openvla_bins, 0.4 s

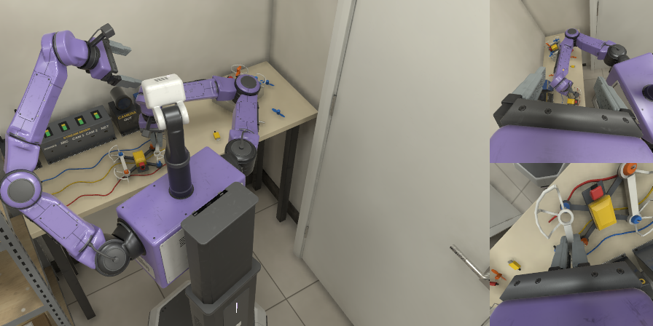R -309 -73 1705, -2 66 75, -100 4 -6, 11. L -307 -257 1289, 58 4 81, 34 89 -29, 94. Base. Camera 1318, 2 -66 -75

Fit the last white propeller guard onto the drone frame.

121 134 127 129 101 97 1 128 128 128 128 128 128 255 128 128 128
